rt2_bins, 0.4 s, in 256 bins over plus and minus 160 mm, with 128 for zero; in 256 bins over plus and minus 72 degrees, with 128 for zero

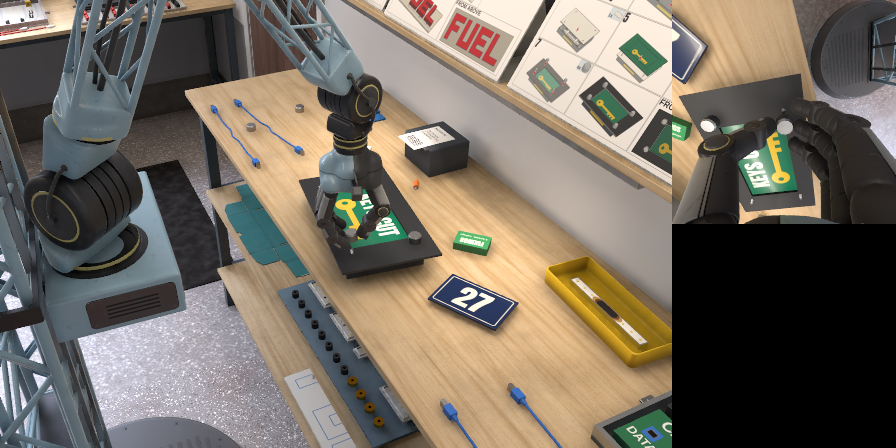R 507 -26 105, 1 0 -100, -95 32 0, 22, tips 0 -23 175, 30 17 177, 0 22 178, -30 18 177. Camera 98 -1019 869, 29 77 -57, 93 -37 -2

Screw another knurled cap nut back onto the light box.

0 129 124 115 127 128 128 244 128 128 128 128 128 128 128 128 128 128 128 128
